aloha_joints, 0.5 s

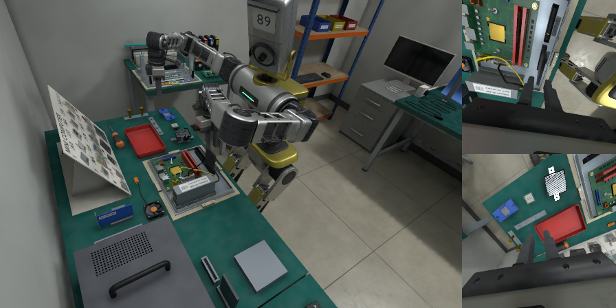R joints 107 78 -87 121 -77 105 -121, 339 -330 219, 0 0 -100, 26 97 0, 20. L joints 106 9 -96 121 105 -88 20, 257 12 147, 0 17 -98, -100 -1 0, 21. Torso joints 372. Base. Camera 677 675 777, -47 -60 -64, -84 52 13
[1.850, 0.154, -1.684, 2.112, 1.835, -1.536, 0.353, 0.19, 1.862, 1.364, -1.517, 2.104, -1.342, 1.830, -2.110, 0.18, 0.372, 0.000, 0.000, 0.000]

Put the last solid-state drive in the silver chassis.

[1.873, 0.429, -1.686, 2.216, 1.829, -1.562, 0.190, 0.19, 1.861, 1.363, -1.518, 2.106, -1.344, 1.828, -2.108, 0.18, 0.373, 0.000, 0.000, 0.000]
